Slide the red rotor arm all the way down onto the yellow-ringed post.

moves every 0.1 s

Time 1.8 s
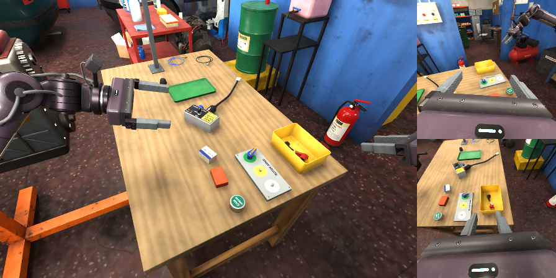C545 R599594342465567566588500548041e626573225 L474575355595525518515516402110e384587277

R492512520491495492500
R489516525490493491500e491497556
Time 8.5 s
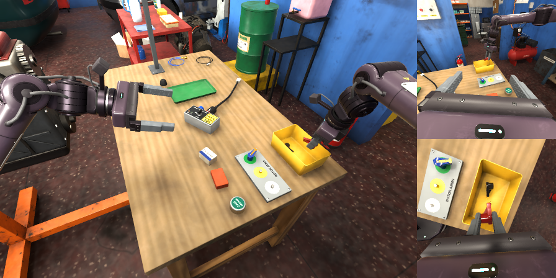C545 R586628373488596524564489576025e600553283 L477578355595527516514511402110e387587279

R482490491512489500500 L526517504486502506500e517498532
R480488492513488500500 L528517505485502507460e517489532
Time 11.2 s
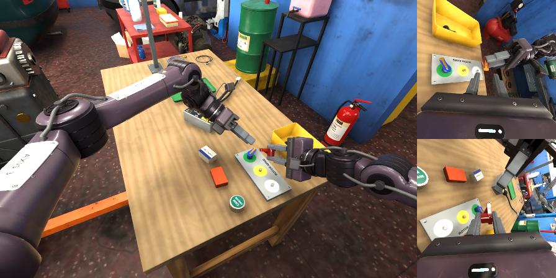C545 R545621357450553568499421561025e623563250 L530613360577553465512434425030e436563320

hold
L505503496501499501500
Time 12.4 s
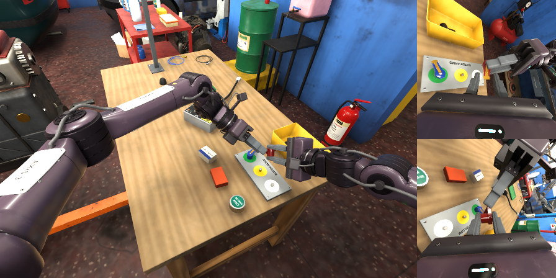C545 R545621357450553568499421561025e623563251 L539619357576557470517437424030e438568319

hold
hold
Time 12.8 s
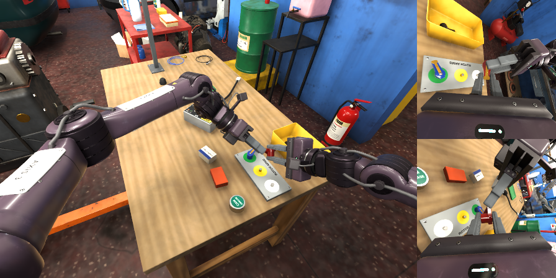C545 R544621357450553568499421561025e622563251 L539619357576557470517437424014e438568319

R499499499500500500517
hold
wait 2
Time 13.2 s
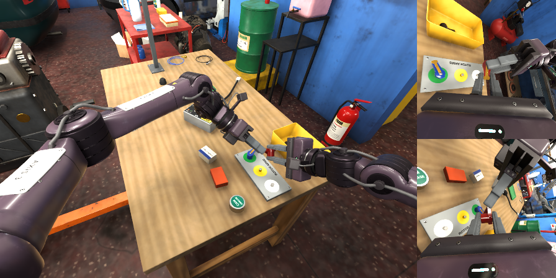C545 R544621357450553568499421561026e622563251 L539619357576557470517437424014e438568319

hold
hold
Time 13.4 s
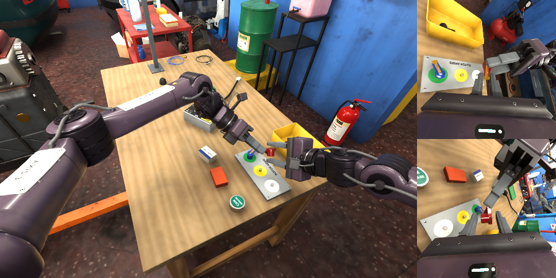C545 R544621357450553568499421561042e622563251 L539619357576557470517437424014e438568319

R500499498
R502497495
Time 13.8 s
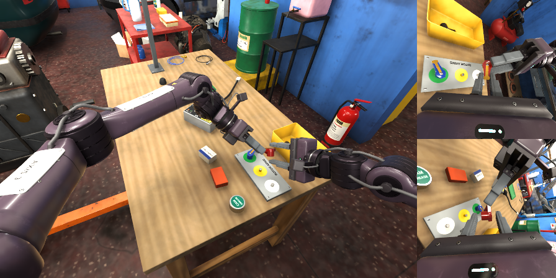C545 R546619355450553568499421561042e623562248 L539620357576558471518438423014e437568319

R513483480 L499505499510496501500
R513480480 L499507499513495502500
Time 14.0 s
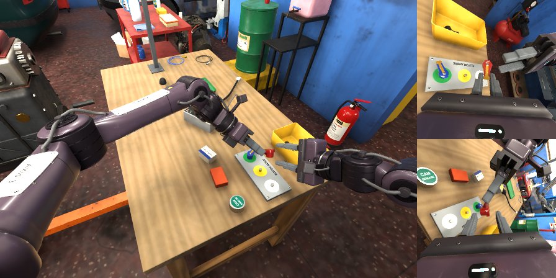C545 R550615350450553568499421561042e625560243 L539621357576561479521445419014e433570318

R511480482 L498508499516494503500
R508484487 L498508500517493502500
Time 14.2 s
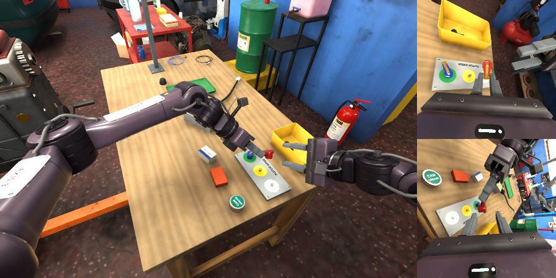C545 R552611347450553568499421561042e627558238 L539623357575565490526457414014e429572317

R504490492 L498508501517493502500
R501495496 L498509501517493502500
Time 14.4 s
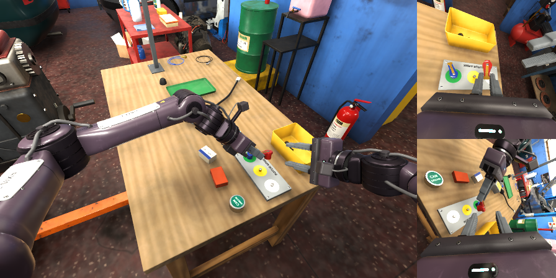C545 R553609346450553568499421561042e627557235 L539625357575567503532469410014e424574316

L498510500517493503500
L497511500517493503500
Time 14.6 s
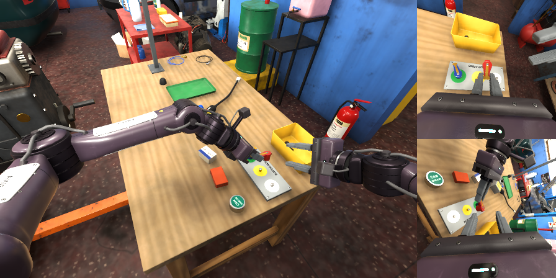C545 R553609345450553568499421561042e628557235 L539628357572567516537481409014e421575314

L497513500516494502500
L498519500514495502500
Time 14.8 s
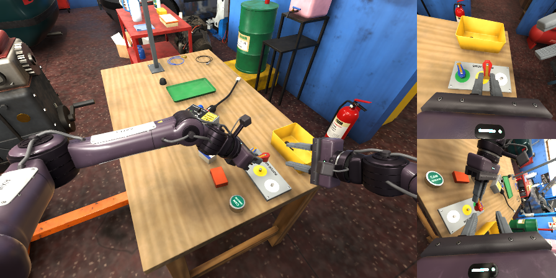C545 R553609345450553568499421561042e628557235 L538631358570566527541493409014e419577313

L498524500511496502500
L499522500506497500500
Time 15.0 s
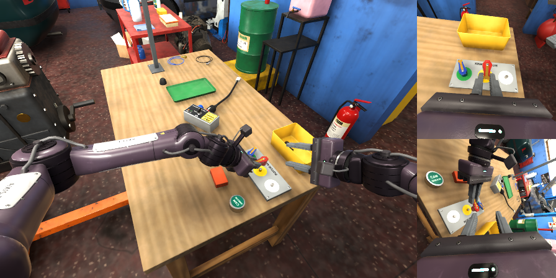C545 R553609346450553568499421561042e628557235 L538637358568565533544500410014e419580311

L499517499
L499509499500500500500
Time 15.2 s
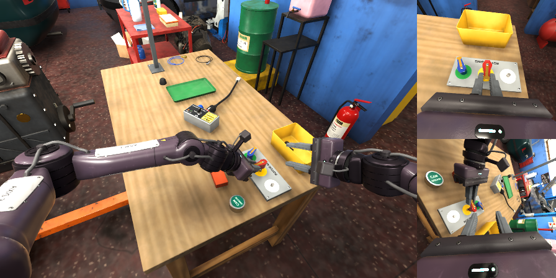C545 R553609346450553568499421561042e628557235 L538640358568564534545500410014e419582310

hold
L499499499
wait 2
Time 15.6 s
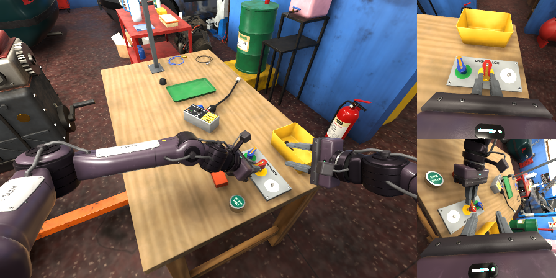C545 R553609346450553568499421561042e627557235 L538640358568565534544500410014e419582310

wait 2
L499499500
hold
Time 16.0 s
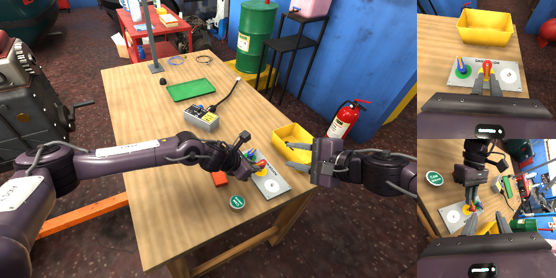C545 R553609346450553568499421561042e627557235 L538640358568565534544500410014e419582311

hold
hold
L499502498501500499500
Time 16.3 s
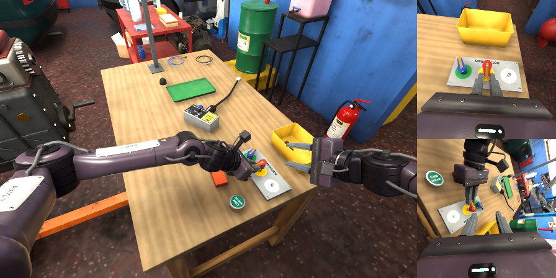C545 R553609346450553568499421561042e627557235 L538640358568565534544500410014e419582311

L498506498
L498507498
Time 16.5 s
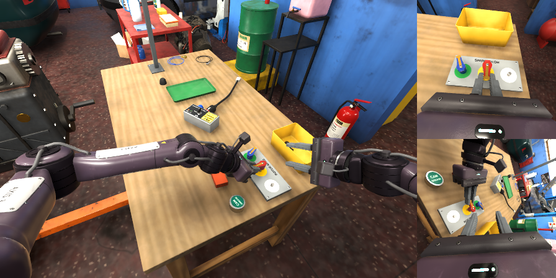C545 R553609346450553568499421561042e627557235 L538642358569564534544500410014e419583310

L498504499
L499504499
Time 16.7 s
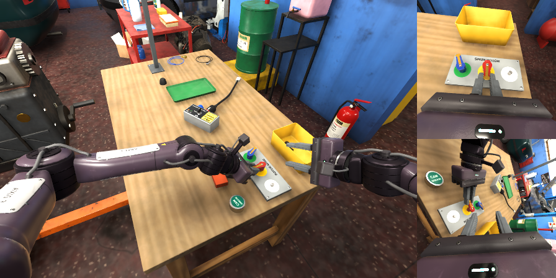C545 R553609346450553568499421561042e628557235 L538643358569564534544500410014e419583310

L499504499
L499504499
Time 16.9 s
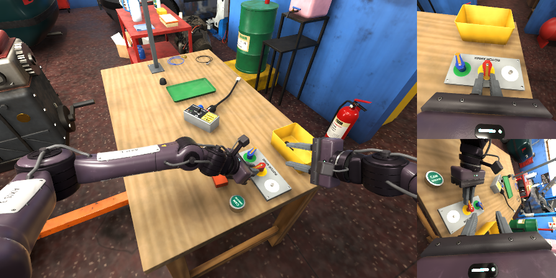C545 R553609346450553568499421561042e627557235 L538644358569564534544500410014e419584310

L499504499
L499505499
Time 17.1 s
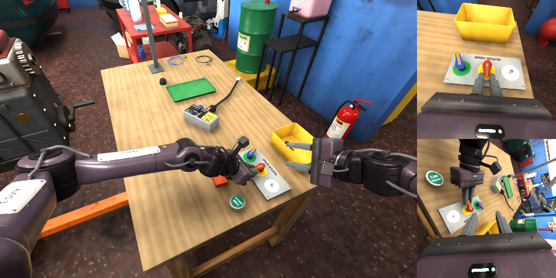C545 R553609346450553568499421561042e627557235 L538645358569564534544500410014e419584309

L499505499
hold
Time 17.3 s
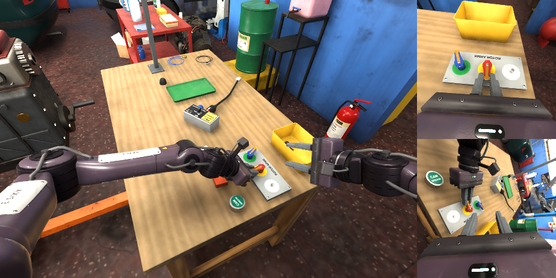C545 R553609346450553568499421561042e627557235 L538646358569564534544500410014e419585309

hold
L499500499500500500517
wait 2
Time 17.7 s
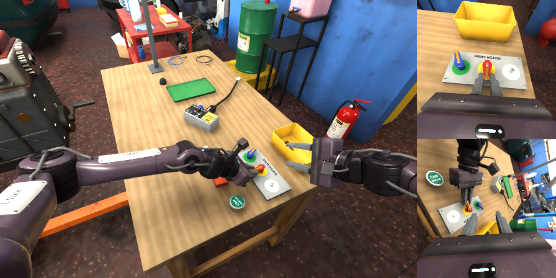C545 R553609346450553568499421561042e628557235 L538646358569563535544500410014e419585309

hold
hold
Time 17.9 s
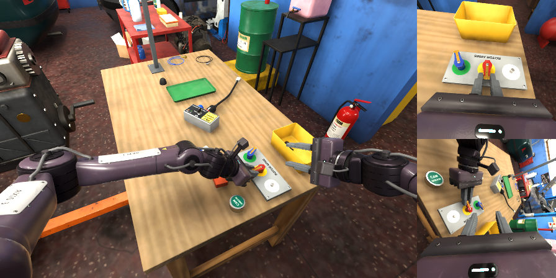C545 R553609346450553568499421561042e628557235 L538647358569564534544500410023e419585309

hold
hold
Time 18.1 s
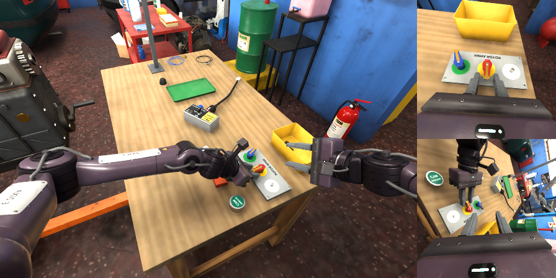C545 R553609346450553568499421561042e627557235 L538647358569564534544500410031e419585309

L497492498
L494484497
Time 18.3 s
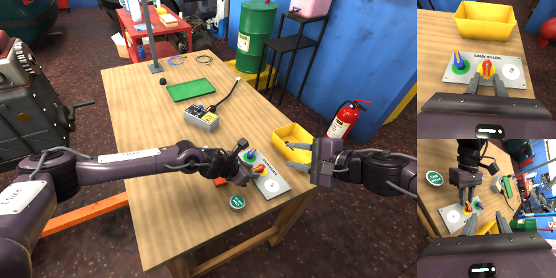C545 R553609345450553568499421561042e627557235 L537646357569564534544500410031e419584309

L490477496
L487472494
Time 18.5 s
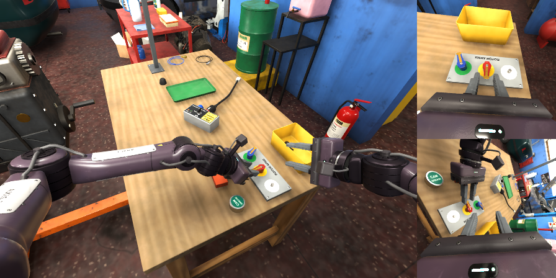C545 R553609345450553568499421561042e627557235 L535641357569564534544500410031e416582309

L483465491
L479461489
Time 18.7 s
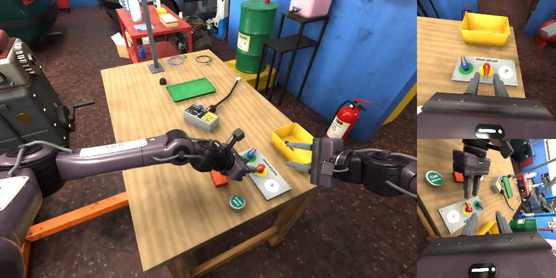C545 R553609345450553568499421561042e627557235 L532633355569564535544500410031e412579308

L479462489
L481466490
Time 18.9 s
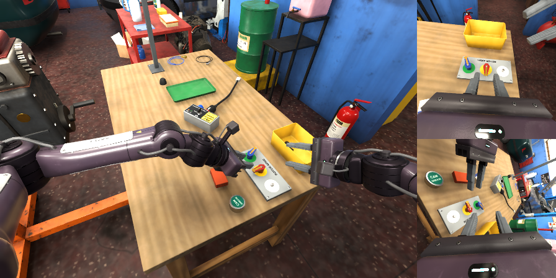C545 R553609346450553568499421561042e628557235 L527625353569564535545500410031e407576307

L485474493
L490483495
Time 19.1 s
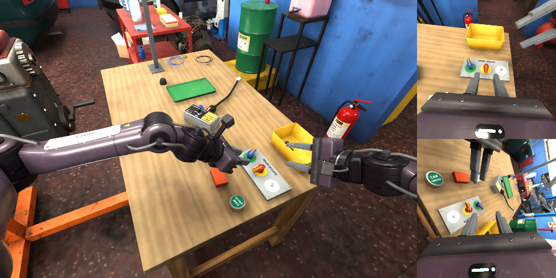C545 R553609346450553568499421561042e628557235 L524619351569564535544500410031e403573306

L495491497
hold
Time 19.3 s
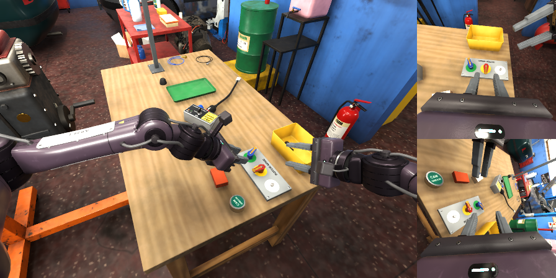C545 R553609346450553568499421561042e628557235 L523617350569564534544500410031e402572306

R500499499
hold
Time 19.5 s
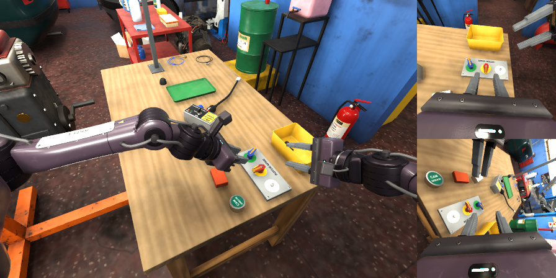C545 R553609346450553568499421561042e628557235 L523617350569564534544500410031e402572306

hold
hold
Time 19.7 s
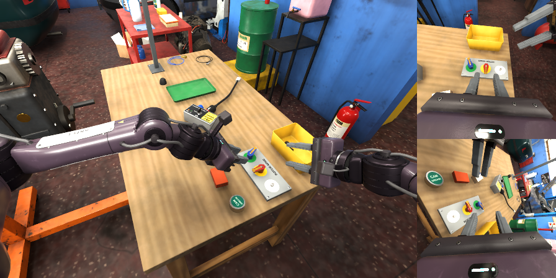C545 R553609346450553568499421561042e628557235 L523617350569564534544500410031e402572306

hold
hold
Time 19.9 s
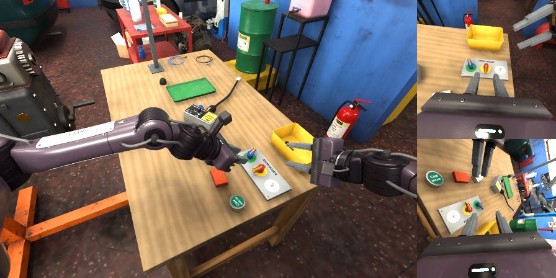C545 R553609346450553568499421561042e628557235 L523617350569564534544500410031e402572306

hold
hold
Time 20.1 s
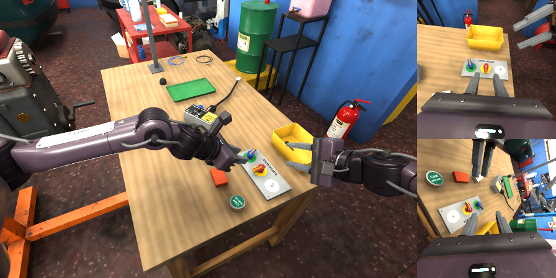C545 R553609346450553568499421561042e628557235 L523617350569564534544500410031e402572306

done
